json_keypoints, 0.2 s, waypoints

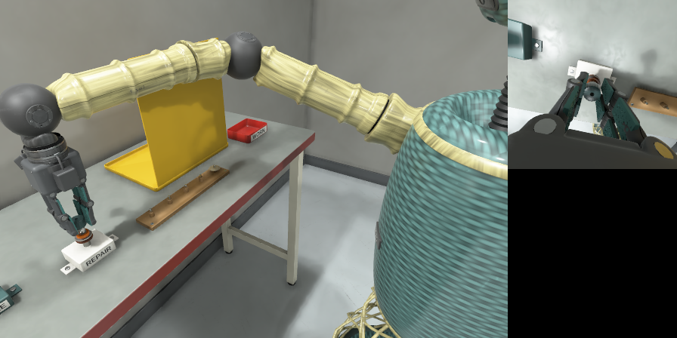R 806 143 100, 1 0 -100, -40 -92 0, 25. Base. Camera 334 537 502, 21 -83 -52, -98 -22 -4
{"arm": {"points": [804.8, 142.9, 219.9, 815.1, 163.5, 100.0, 797.0, 121.9, 99.9]}, "base": [0.0, 0.0, 0.000]}

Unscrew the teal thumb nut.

{"arm": {"points": [804.7, 143.3, 219.7, 798.1, 157.0, 99.6, 811.5, 128.3, 99.7]}, "base": [0.2, 0.0, 0.000]}
